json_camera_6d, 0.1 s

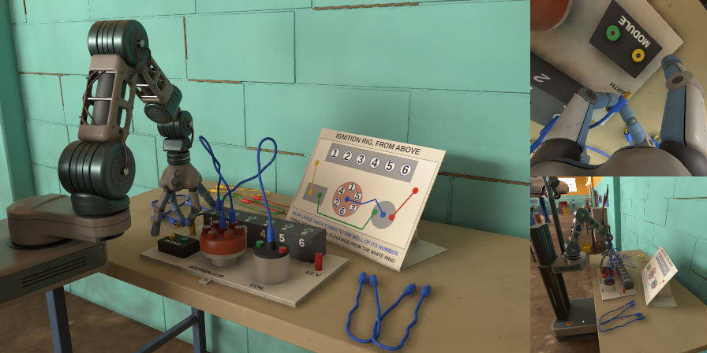R -215 116 1384, 5 96 29, -74 -16 65, 9, tips 0 -14 156, 98 0 155, 0 14 156, -110 0 150. Base. Camera 529, -2 -96 -27
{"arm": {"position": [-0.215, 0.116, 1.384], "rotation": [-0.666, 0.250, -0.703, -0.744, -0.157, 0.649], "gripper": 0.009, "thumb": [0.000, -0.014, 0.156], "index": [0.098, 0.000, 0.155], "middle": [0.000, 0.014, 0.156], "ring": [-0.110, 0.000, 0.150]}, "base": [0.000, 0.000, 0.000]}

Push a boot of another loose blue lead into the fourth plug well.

{"arm": {"position": [-0.215, 0.126, 1.385], "rotation": [-0.666, 0.248, -0.704, -0.744, -0.155, 0.650], "gripper": 0.000, "thumb": [0.000, 0.004, 0.147], "index": [0.098, 0.000, 0.156], "middle": [0.000, -0.013, 0.139], "ring": [-0.110, 0.000, 0.150]}, "base": [0.000, 0.000, 0.000]}
